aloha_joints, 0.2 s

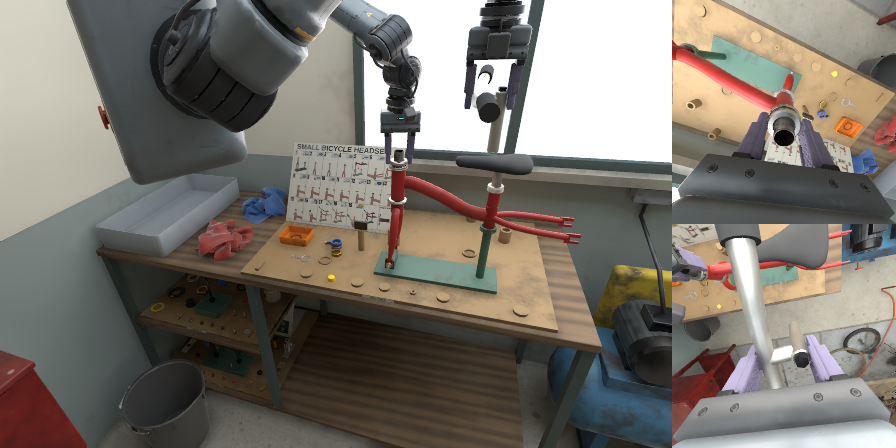R joints 138 30 -131 96 -73 38 -73, 514 -240 539, 0 0 -100, 64 -77 0, 61. L joints 118 -2 -131 87 -50 30 -129, 509 2 362, 0 0 -100, -79 61 0, 44. Torso joints 521. Base. Camera -79 -694 698, 42 75 -50, 85 -52 -6
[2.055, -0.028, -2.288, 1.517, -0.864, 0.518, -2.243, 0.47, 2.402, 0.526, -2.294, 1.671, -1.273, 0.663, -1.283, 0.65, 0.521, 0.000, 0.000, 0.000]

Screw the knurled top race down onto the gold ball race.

[2.044, -0.027, -2.283, 1.511, -0.872, 0.513, -2.290, 0.57, 2.404, 0.525, -2.294, 1.669, -1.275, 0.665, -1.285, 0.54, 0.522, 0.000, 0.000, 0.000]
